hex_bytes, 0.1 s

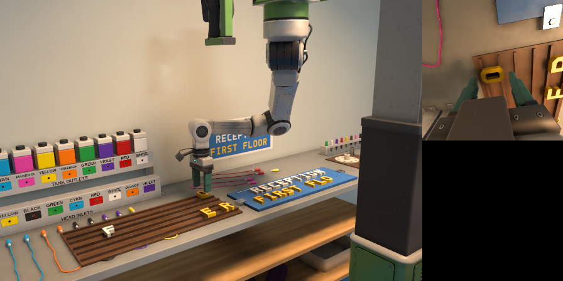R -47 498 1352, 0 100 0, 58 0 -82, 64. Base. Camera 1406, -1 23 97, 100 2 0

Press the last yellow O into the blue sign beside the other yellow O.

80080080080080080051C800800800
